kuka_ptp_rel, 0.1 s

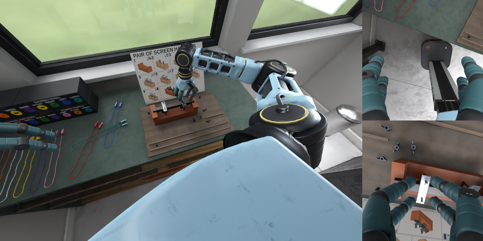R joints 53 65 -55 107 78 -96 -47, 439 -311 156, -6 1 -100, 11 99 0, 21, tips 19 -17 132, 19 20 132, -19 20 132, -19 -20 132. L joints 134 58 -105 121 -59 98 -28, 360 199 379, 0 0 -100, 0 -100 0, 112, tips 19 66 131, 19 -66 131, -19 -66 131, -19 66 131. Torso joints 746. Base. Head -36 58. Camera 108 -41 631, 42 -31 -85, -59 -81 0

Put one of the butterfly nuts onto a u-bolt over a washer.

R: PTP_REL {A1 -0.62, A2 1.90, A3 0.20, A4 0.68, A5 0.64, A6 1.05, A7 -6.55}
R: GRIP(13.4)
R: SET_index({index_x 0.0, index_y -3.8, index_z 0.1})
R: SET_middle({middle_x 0.0, middle_y -3.8, middle_z 0.1})
R: SET_ring({ring_x 0.0, ring_y 3.8, ring_z 0.0})
